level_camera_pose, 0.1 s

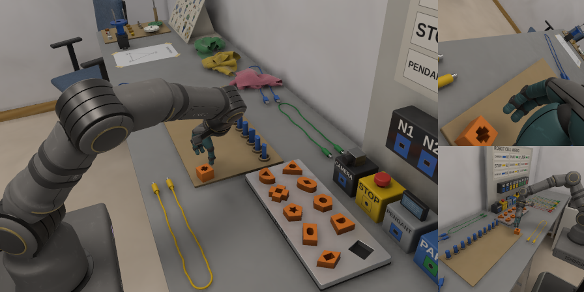R -77 554 772, 0 100 0, -53 0 85, 45, tips 12 11 105, 20 67 105, 5 68 105. Base. Camera 635, -4 56 82, 100 7 0
R481638443500600500447500585045t500500500i500500500m500500500 B500500500

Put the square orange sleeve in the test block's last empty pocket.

R480642443500600500449500586045i500501500m500501500
